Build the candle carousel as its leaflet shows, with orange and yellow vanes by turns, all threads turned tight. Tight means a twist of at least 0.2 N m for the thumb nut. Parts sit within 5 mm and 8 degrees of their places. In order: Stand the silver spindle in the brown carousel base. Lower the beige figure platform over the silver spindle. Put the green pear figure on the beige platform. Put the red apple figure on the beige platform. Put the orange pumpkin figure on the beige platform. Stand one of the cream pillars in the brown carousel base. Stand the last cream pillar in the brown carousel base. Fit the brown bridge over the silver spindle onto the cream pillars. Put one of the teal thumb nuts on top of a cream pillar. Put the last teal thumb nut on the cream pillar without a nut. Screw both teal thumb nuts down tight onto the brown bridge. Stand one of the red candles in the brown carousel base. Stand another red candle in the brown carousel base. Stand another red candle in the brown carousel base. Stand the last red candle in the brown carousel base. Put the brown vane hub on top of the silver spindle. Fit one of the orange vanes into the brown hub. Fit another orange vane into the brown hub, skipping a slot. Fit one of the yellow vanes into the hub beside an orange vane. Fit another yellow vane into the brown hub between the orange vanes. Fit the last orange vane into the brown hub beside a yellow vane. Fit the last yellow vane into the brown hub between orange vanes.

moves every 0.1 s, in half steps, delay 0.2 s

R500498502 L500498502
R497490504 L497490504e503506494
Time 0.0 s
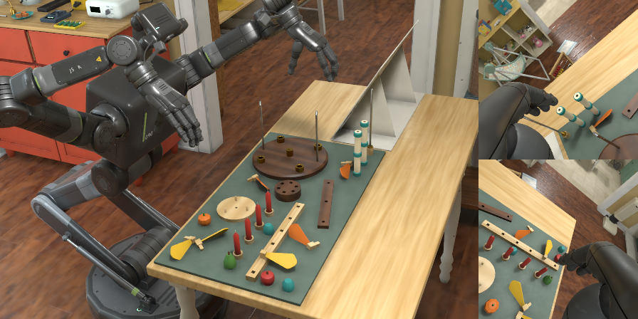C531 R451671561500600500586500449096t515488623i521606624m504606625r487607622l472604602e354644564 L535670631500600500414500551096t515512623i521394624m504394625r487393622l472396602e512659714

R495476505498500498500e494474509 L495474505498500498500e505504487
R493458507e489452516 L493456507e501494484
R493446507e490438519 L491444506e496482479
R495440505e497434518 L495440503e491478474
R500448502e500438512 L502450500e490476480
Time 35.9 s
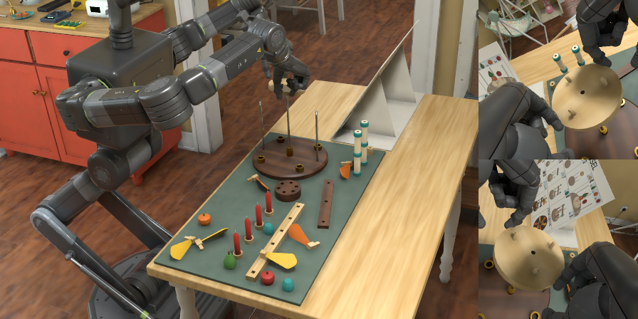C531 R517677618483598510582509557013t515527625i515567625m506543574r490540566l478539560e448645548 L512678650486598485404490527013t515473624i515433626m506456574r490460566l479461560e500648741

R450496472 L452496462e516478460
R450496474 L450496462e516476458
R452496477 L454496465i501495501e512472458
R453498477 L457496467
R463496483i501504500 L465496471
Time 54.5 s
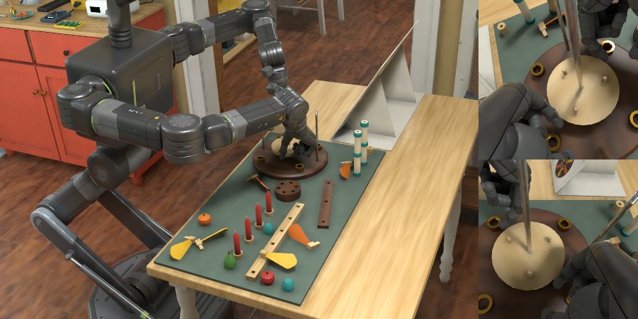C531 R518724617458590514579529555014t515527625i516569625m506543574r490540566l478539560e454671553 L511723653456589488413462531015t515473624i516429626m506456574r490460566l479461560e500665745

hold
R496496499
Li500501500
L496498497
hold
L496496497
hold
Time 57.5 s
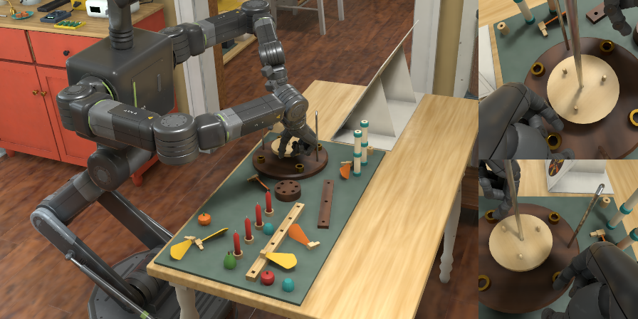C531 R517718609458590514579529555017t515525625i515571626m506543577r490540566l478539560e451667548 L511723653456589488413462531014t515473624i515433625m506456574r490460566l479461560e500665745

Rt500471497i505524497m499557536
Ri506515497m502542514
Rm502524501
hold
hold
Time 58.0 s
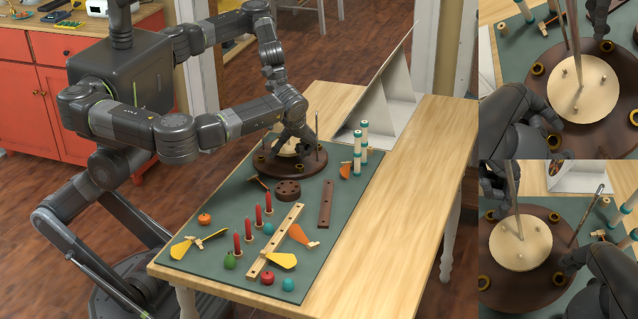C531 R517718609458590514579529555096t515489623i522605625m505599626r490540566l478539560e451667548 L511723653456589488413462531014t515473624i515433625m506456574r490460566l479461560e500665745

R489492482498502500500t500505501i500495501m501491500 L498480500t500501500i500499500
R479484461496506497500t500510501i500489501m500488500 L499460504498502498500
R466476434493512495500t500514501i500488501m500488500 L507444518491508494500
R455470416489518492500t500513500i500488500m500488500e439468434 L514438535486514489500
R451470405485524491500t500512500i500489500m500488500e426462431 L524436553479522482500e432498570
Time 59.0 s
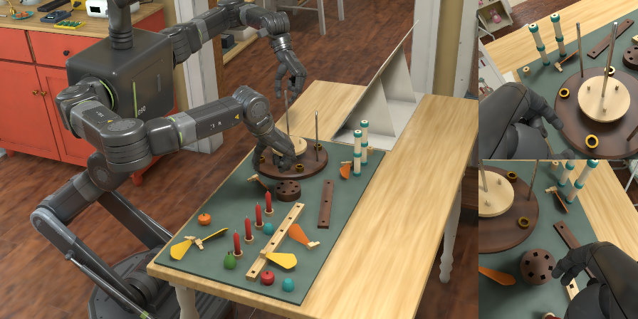C531 R501709575474596509595524522047t515516624i523579626m506577625r490540566l478539560e423657524 L521701671472592473422494562015t515474624i516432625m506456574r490460566l479461560e476666766

R451500403487538483500t501509499i500494499m500495499r500500499l501500499 L534452569473540462500
R451506403487538483500t500501500i500498500m500499500l501500500e406504472 L533454571475538463500
R450514407489536484500t500508499i500495499m500496499e408510479 L533456571476538463500
R450522407489536484500t499499500i500501500m500502500e413516486 L535454574479536461500
R453530406491534484500 L535454572484530466500e506506499
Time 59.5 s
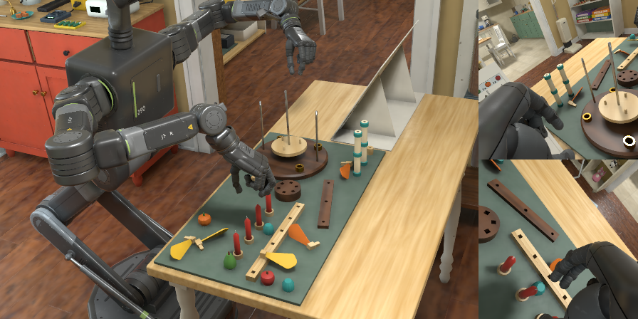C531 R488710549492600503599509485039t515520624i524574625m506574625r490540566l479539559e398658515 L531689690491590457453534581015t515474624i516432625m506456574r490460566l479461560e463669772

R453538406493532484500m500502501 L534456568487524471500e516502493
R456550410496528487500 L528466554492518480500e519500495
R464550422496522489500t500499500 L521472539496512487500e515494495
R476548447498514491500 L509486518499506494500e511496498
R485542471499508496500 Le504498501
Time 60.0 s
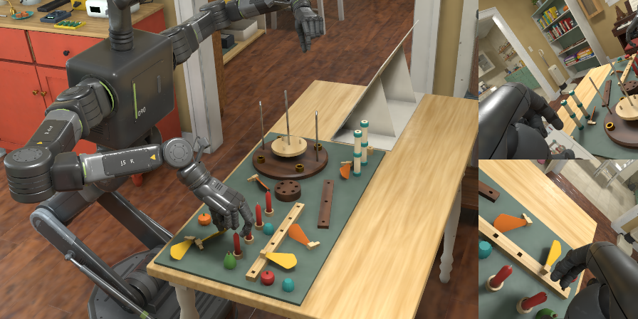C531 R478721526505600497591494459042t515519624i524575625m506575625r490540566l479539560e377665514 L539678706502585448479551583015t515474624i516432625m506456574r490460566l479461560e466670771

R494524489
hold
hold
hold
hold
hold
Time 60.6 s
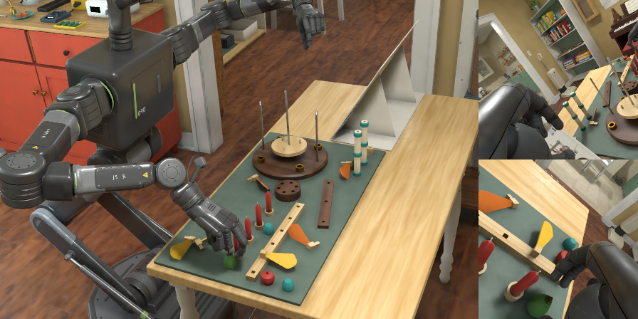C531 R476727522507600497589492456042t515519624i524575625m506575625r490540566l479539560e375667514 L540678706502585448481551583015t515474624i516432625m506456574r490460566l479461560e466669771

R500498498 L500498498
R502500498
L500500498
hold
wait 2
R500516500
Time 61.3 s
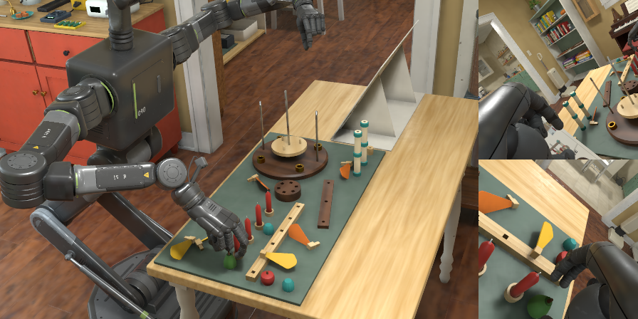C531 R476727522507600497590492456042t515519624i524575625m506575625r490540566l479539560e375667514 L540678706502585448480551583015t515474624i516432625m506456574r490460566l479461560e466669771

R500534500500502498500t500502500i500498500m500497500
R500542500t500505500i500496500m500495500
R500538498i500496500m500495500
R500522498500500500500t500504500i500496500m500495500
R500508498t500503500i500496500m500495500
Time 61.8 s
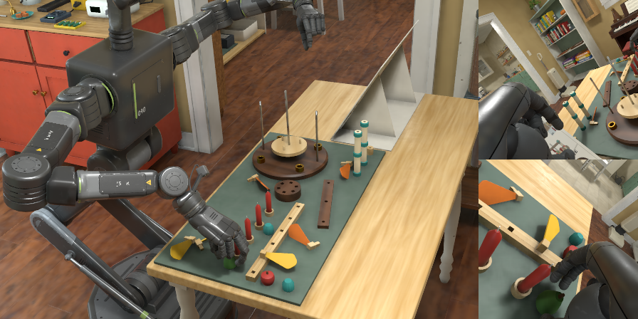C531 R477735522507600497589492455034t515522624i524572625m506571625r490540566l479539560e377669514 L540678706502585448480551584015t515474624i516432625m506456574r490460566l479461560e466669771

Rt500503500i500496500m500495500
Rt500503500i500496500m500495500
Rt500501500i500496500m500499499
Rt500499500i500496500m500500499
Ri500496500
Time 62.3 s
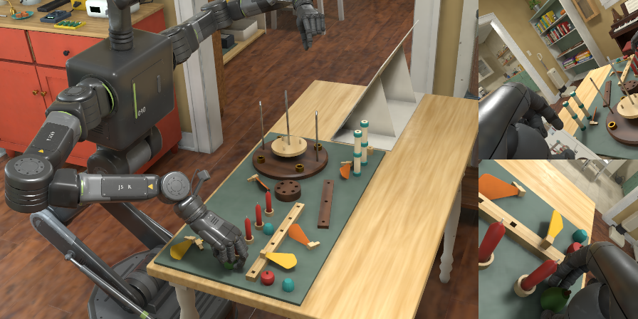C531 R477736522507600497589492455026t515525624i524566625m506566626r490540566l479539560e377670514 L540678706502585448481551583015t515474624i516432625m506456574r490460566l479461560e466669771

R498496500t500503500i500501500m500499500
R498480500t501510498i500499499m500496499r500500499l500500499
R498464498t501512498i499497499m500495499r500500497l500500497
R500458498t501507498m500496499e494482501
R500460500t501508498m500495498r500500497l501500497 Le500500500
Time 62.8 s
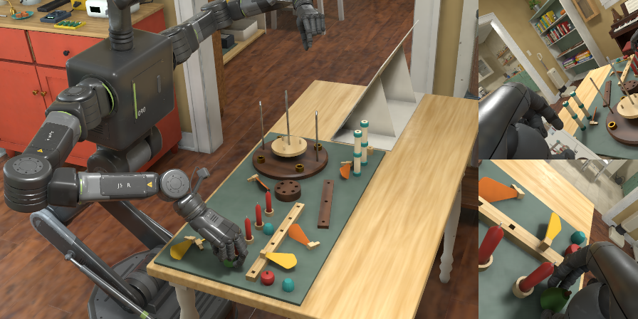C531 R477732522507600496589492455024t515526624i524565625m507566625r490540565l479539558e376669514 L540678706502585448480551583015t515474624i516432625m506456574r490460566l479461560e466669771

R498474500i500495499r500500497
Rt500510498i500495499m499494498l501501498
Rr500500497l500500498
R500500500t500511498l500500498
Rr500501497l500500498
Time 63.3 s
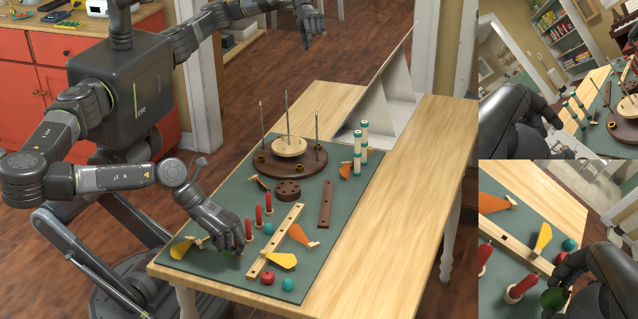C531 R476727522507600497589492455023t515526624i524564625m506565625r490540560l479540554e375667514 L540678706502585448481551583015t515474624i516432625m506456574r490460566l479461560e466669771

Ri499495498l500501498
R500488500t501511497
R500468500t501512497m500494498r500501499l500501499
R500438502500498500500l500501499
R502412509i499494499r499501499e498472502
R508396522502496500500r499501499 Le498500500
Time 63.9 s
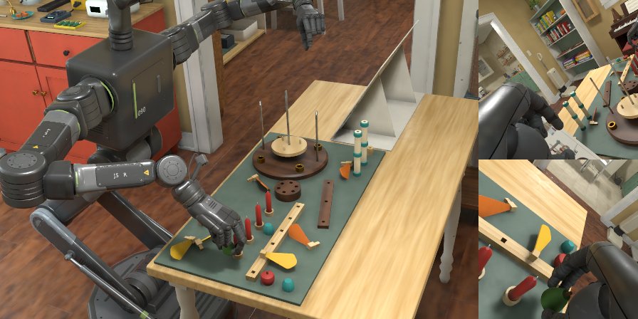C531 R477723522507600497589492455023t515527624i524564625m506565625r490541557l478541552e375666514 L540678706502585448480551584015t515474624i516432625m506456574r490460566l479461560e466669771

R515388541t501513497m500493498r500501499
R521402563502496502500r500502499e543462498 L500500500
R531422583500494500500m500493497e559452501
R536452600500494500500
R540476613502494502500
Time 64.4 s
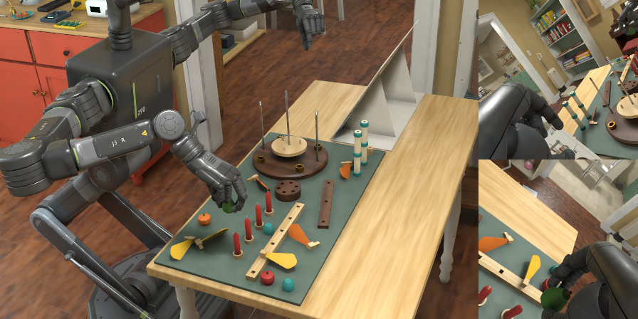C531 R480696533507600498591492458023t515527624i524564625m506565625r490543556l478541551e383656514 L540678706502585448480551584015t515474624i516432625m506456574r490460566l479461560e466669771

R541498618502494502500
R541514616502494500500
R541522616502494498500e606482532
R541524616502494498500e606482541
R539524615502494500500e608490551 Le502506498
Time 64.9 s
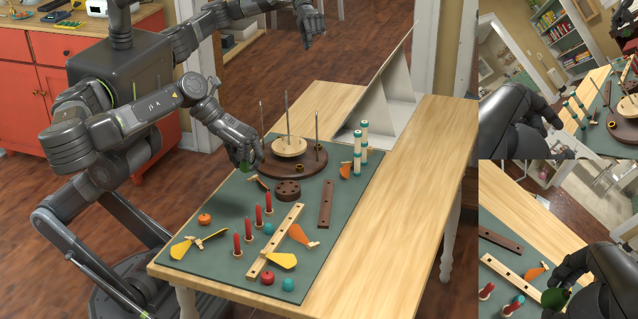C531 R491694564507600499593493464023t515526624i524564625m506564625r490543556l478541551e410650519 L540678706502585448480551584015t515474624i516432625m506456574r490460566l479461560e466669771

R539526615502494500500e609498559
R541528616502494500500e607504569
R539524615502494498500e598502576
R537528615502494498500e592510583
R537532615e588514592
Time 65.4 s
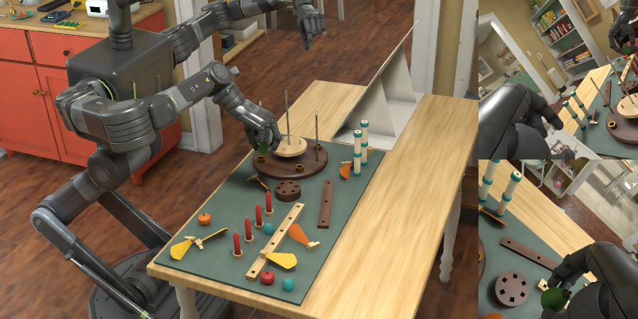C531 R503701595506600500595494468023t515526624i524564625m506564625r490543556l478541551e438648536 L540678706502585448480551584015t515474624i516432625m506456574r490460566l479461560e466670771

R536536609500496498500e576518592
R532540598e563526585
R525538574502496498500e546526570
R516540546
R508526520
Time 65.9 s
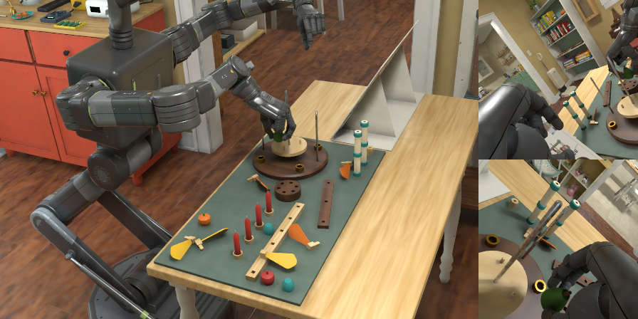C531 R513711624506600501596494472023t515526624i524564625m506564625r490543556l478541551e457654558 L540679707502585448480551583015t515474624i516432625m506456574r490460566l479461560e466670771

R501510506
hold
hold
hold
hold
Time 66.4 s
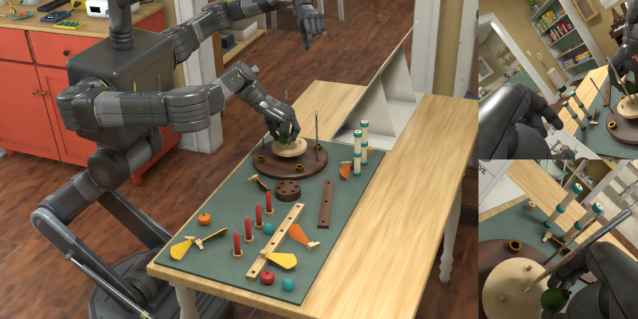C531 R515716629507600502596494473023t515526624i524564625m506564625r490543556l478541551e458656561 L540678706502585448481551584015t515474624i516432625m506456574r490460566l479461560e466670771

hold
R496498497
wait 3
R498504500496500499500
R498510500494500499500
R496516499i499493498m500494498
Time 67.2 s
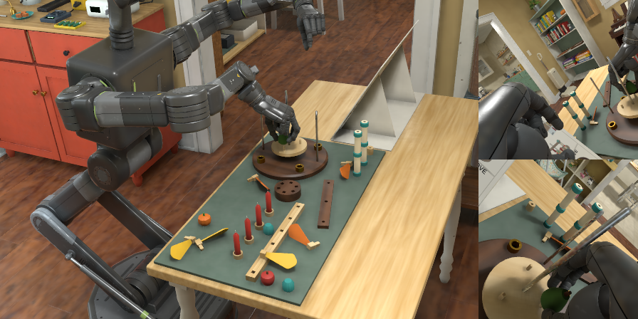C531 R515716628507600502596494473023t515526624i524564625m506564625r490543556l478541551e459656561 L540678706502585448480551583015t515474624i516432625m506456574r490460566l479461560e466670771

R496518499
R498518500
R498516498
R498508498
hold
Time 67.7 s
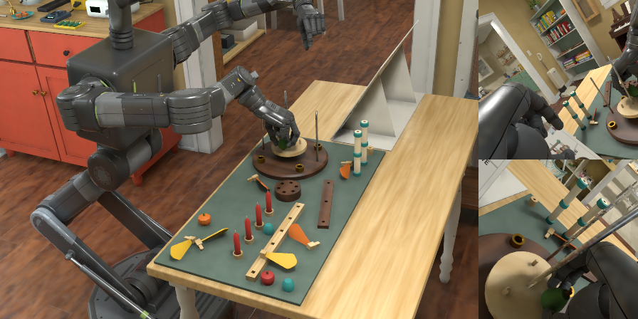C531 R514721629507600499596493473023t515526624i524564625m506565625r490543556l478541551e459659562 L540678706502585448480551583015t515474624i516432625m506456574r490460566l479461560e466670771

R498498500
hold
hold
R503496496500490500500
R509496494500480500500
R514496492500472498500
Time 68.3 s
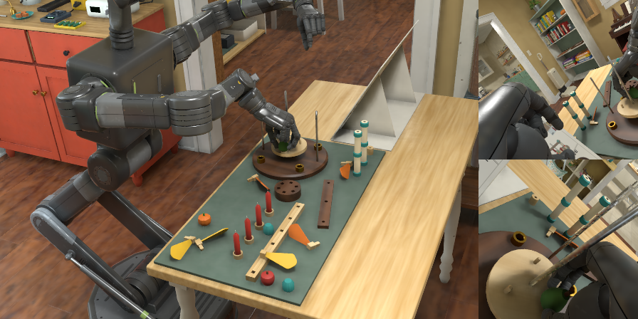C531 R515722628507600499597493476023t515526624i524564625m506565625r490543556l478541551e459659561 L540678706502585448480551583015t515474624i516432625m506456574r490460566l479461560e466670771

R516498493500468498500e488498477
R517498495500466500500e489494482
R519496497500464500500
R518496501500464500500
R517498505500464500500
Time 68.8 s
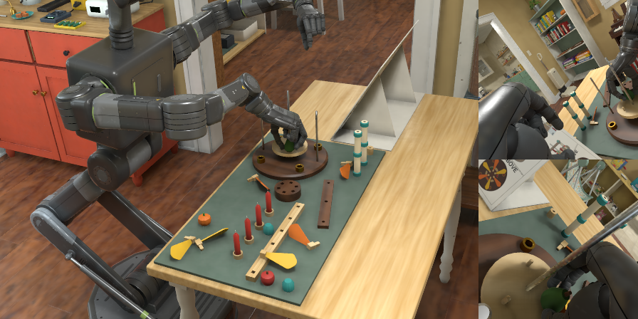C531 R519722627507600501600493501023t515526624i524564625m506565625r490543556l478541551e457659557 L540678706502585448480551583015t515474624i516432625m506456574r490460566l479461560e466670771

R517498507502466498500
R515498507502466498500
R511498508500472500500
R507496507500480500500e503494507
R503496505
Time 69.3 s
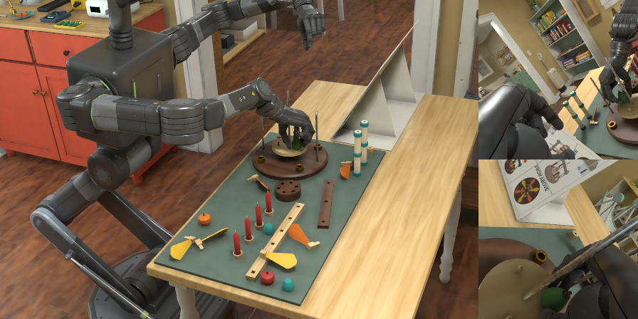C531 R524722629506600503594493535023t515526624i524564625m506565625r490543556l478541551e455660554 L540678706502585448480551584015t515474624i516432625m506456574r490460566l479461560e466670771

R500496500500496498500
R496500499
hold
Rt501510497i499495498m500495498
Rt500504499i500498499m500498499
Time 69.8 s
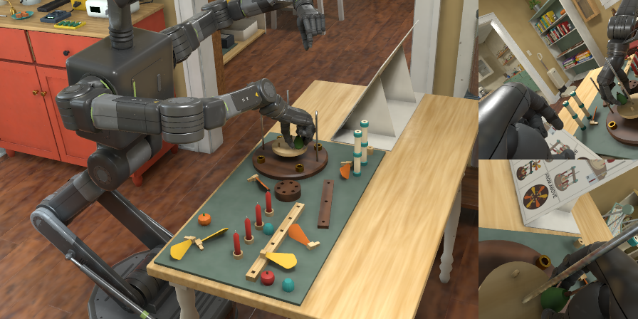C531 R525722630506600504592493540023t515526624i524564625m506565625r490543556l478541551e455660554 L540678706502585448480551583015t515474624i516432625m506456574r490460566l479461560e466669771

Rt500499500i500501500m500501500
Rt500499500i500502500m500502500
Rt500499500i500502500m500502500
Rt500498500i500502500m500502500
Rt500495500i500507500m500506500r500499501l500499501
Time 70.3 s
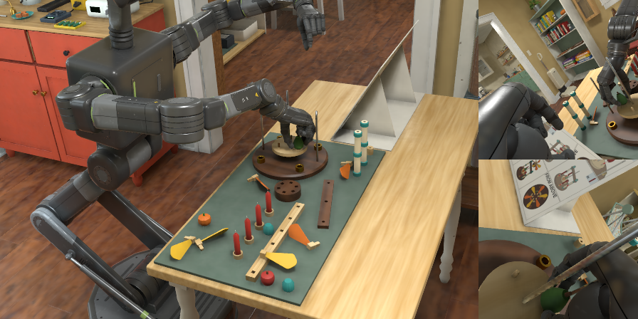C531 R525722630506600504592493539027t515524624i524566625m506566625r490543556l478541551e455660554 L540678706502585448480551583015t515474624i516432625m506456574r490460566l479461560e466669771

Ri500507500m500506500r500499502l501498503
R498494500m500505500r500498506l501498505
R496478497r500499504
R494458497t501498500i500502500m500503500r500499506
R491444494500502500500i500503500r500499505l500500502
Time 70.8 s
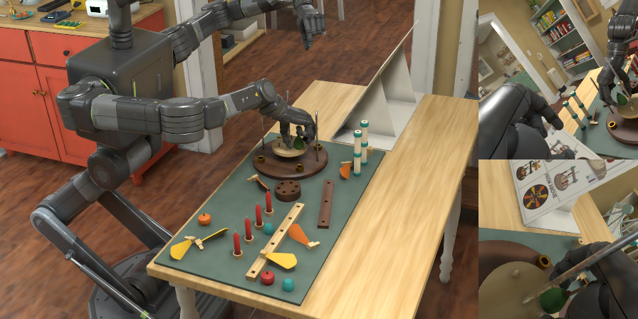C531 R525721630506600503592493539039t514520624i524573625m506573625r490541560l479539555e455660554 L540678706502585448480551583015t515474624i516432625m506456574r490460566l479461560e466669771

R488440486500506500500r500499503
R475446463500514500500t500499500r500500502l500500502e476460475
R463452440500522500500r500500501e462462456
R452464420500530500500l500500502e453470448
R449472413500536500500e447476445
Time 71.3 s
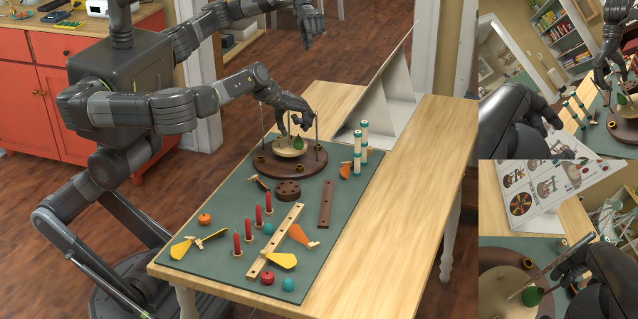C531 R520707622507600503595492530043t515518624i524576625m506576625r490540566l478539558e449650547 L540679706502585448480552583015t515474624i516432625m506456574r490460566l479461560e466670771

R447480413500540498500e446476451
R449486415500544498500
R453486416500546498500l501500500
R455492416500548500500
R459494417500550500500e461488472
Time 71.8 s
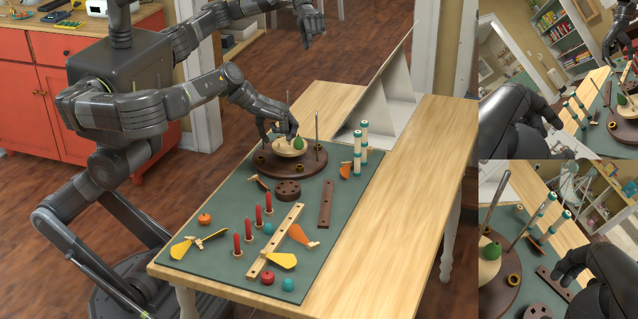C531 R507702599510600501599490493043t515518624i524576625m506576625r490540566l478539559e435645534 L540678706502585448480552583015t515474624i516432625m506456574r490460566l479461560e466669771

R463498416500550498500e466492477
R465500414501550496500e465498479
R469504415501552496500e469500480
R474506414501552496500e475504483
R478512414503552496500e478510486
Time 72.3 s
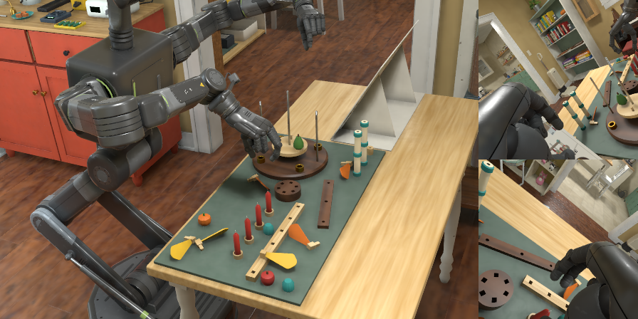C531 R498701577512599497585488449043t515518624i524576625m506576625r490540566l479539559e424644527 L540678706502585448481551583015t515474624i516432625m506456574r490460566l479461560e466670771

R482516413503552496500e480512486
R486516412503552494500e484514489
R488518414503550494500e486518489
R492522413503550494500e490522490
R494526411503550494500e493520493
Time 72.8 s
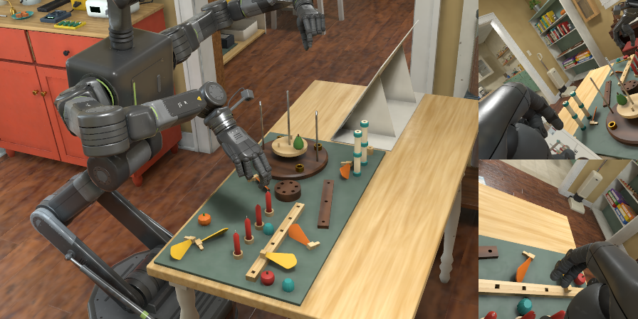C531 R494706554515599494552487415043t515518624i524576625m506576625r490540566l479539559e418648523 L540678706502585448480551584015t515474624i516432625m506456574r490460566l479461560e466670771

R498530412503548494500e495522493
R501530411503546493500e499522496
R501534409503546493500e495524493
R501538407503542494500e501526496
R504540405503540494500e501528496
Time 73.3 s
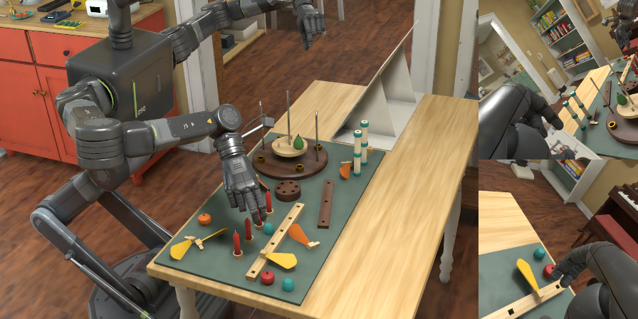C531 R494714530517598491509489401043t515518624i524576625m506576625r490540566l479539559e416654521 L540679706502585448480551583015t515474624i516432625m506456574r490460566l479461560e466670771

R504546413503534494500e506528499
R504548425501526494500e510524502
R506542448501518494500e508524501
R504532470501512496500e508522501
R501520486e506514501
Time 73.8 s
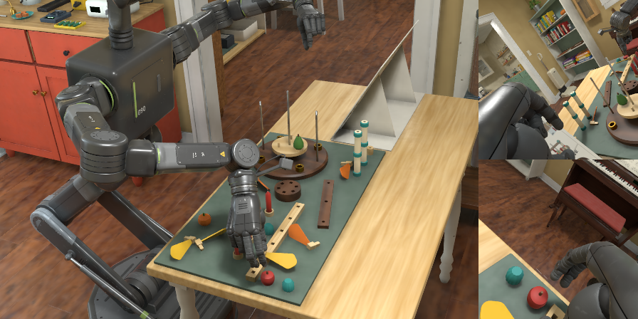C531 R496726509518598489481492402043t515518624i524576625m506576625r490540566l479539559e418661520 L540678706502585448480551583015t515474624i516432625m506456574r490460566l479461560e466669771

Re502504500
hold
hold
hold
R500512498
